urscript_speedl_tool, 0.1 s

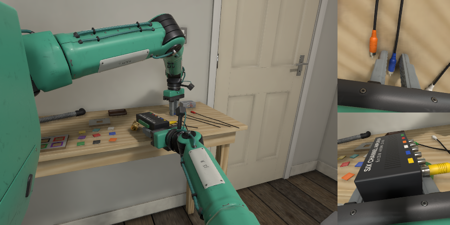R -53 277 669, -56 7 82, 83 1 56, 60. L 27 312 965, 0 100 0, -66 0 -75, 21. Camera 324, 0 31 95, 100 0 0

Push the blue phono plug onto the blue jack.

speedl(in_tool([0.000, 0.000, 0.000, 0.00, 0.00, 0.00]), a=5) # right
rq_move(140) # right
speedl(in_tool([-0.005, -0.003, 0.000, 0.01, -0.01, 0.09]), a=5) # left
rq_move(255) # left
